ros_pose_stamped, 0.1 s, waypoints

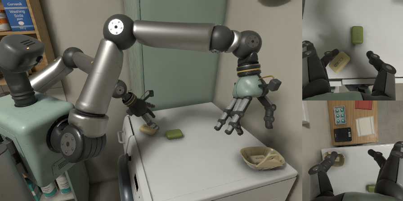R 322 -680 245, -29 -29 -91, -70 71 -1, 79, tips 0 -49 145, 23 100 132, 0 48 147, -23 102 130. L 406 -296 96, 44 -46 -77, -76 -64 -6, 72, tips 0 46 145, 23 -98 133, 0 -44 147, -23 -98 133. Camera -184 -647 550, 76 47 -45, 51 -86 -3
right_pose: {position: {x: 0.3223, y: -0.6803, z: 0.2454}, orientation: {x: 0.371, y: -0.904, z: 0.083, w: 0.195}}
right_gripper: {position: 0.0790}
right_thumb: {thumb_x: 0.0000, thumb_y: -0.0491, thumb_z: 0.1451}
right_index: {index_x: 0.0230, index_y: 0.1000, index_z: 0.1316}
right_middle: {middle_x: 0.0000, middle_y: 0.0477, middle_z: 0.1470}
right_ring: {ring_x: -0.0230, ring_y: 0.1023, ring_z: 0.1295}
left_pose: {position: {x: 0.4063, y: -0.2960, z: 0.0960}, orientation: {x: 0.849, y: -0.406, z: 0.316, w: 0.118}}
left_gripper: {position: 0.0720}
left_thumb: {thumb_x: 0.0000, thumb_y: 0.0461, thumb_z: 0.1451}
left_index: {index_x: 0.0230, index_y: -0.0981, index_z: 0.1331}
left_middle: {middle_x: 0.0000, middle_y: -0.0436, middle_z: 0.1468}
left_ring: {ring_x: -0.0230, ring_y: -0.0981, ring_z: 0.1331}

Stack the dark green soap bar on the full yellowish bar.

right_pose: {position: {x: 0.3241, y: -0.6815, z: 0.2437}, orientation: {x: 0.376, y: -0.901, z: 0.082, w: 0.199}}
right_gripper: {position: 0.0788}
right_thumb: {thumb_x: 0.0000, thumb_y: -0.0488, thumb_z: 0.1452}
right_index: {index_x: 0.0230, index_y: 0.1022, index_z: 0.1294}
right_middle: {middle_x: 0.0000, middle_y: 0.0473, middle_z: 0.1470}
right_ring: {ring_x: -0.0230, ring_y: 0.1021, ring_z: 0.1294}
left_pose: {position: {x: 0.4508, y: -0.3591, z: 0.0743}, orientation: {x: 0.824, y: -0.455, z: 0.296, w: 0.160}}
left_gripper: {position: 0.0713}
left_thumb: {thumb_x: 0.0000, thumb_y: 0.0459, thumb_z: 0.1451}
left_index: {index_x: 0.0230, index_y: -0.1019, index_z: 0.1289}
left_middle: {middle_x: 0.0000, middle_y: -0.0440, middle_z: 0.1468}
left_ring: {ring_x: -0.0230, ring_y: -0.1019, ring_z: 0.1289}
